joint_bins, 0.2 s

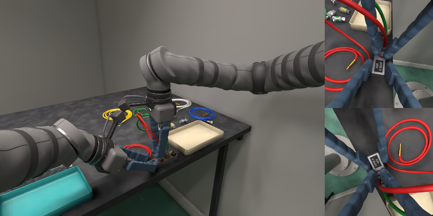R joints 54 46 -59 110 112 -126 46, 483 -234 51, 0 0 -100, 80 -59 1, 6. L joints 79 3 -112 61 -39 53 -106, 499 -201 25, -31 -75 -59, -92 38 0, 27. Camera 233 183 396, 46 -80 -39, -86 -50 1

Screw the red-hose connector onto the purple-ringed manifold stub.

135 132 119 127 126 138 204 0 128 128 128 128 128 128 128 35
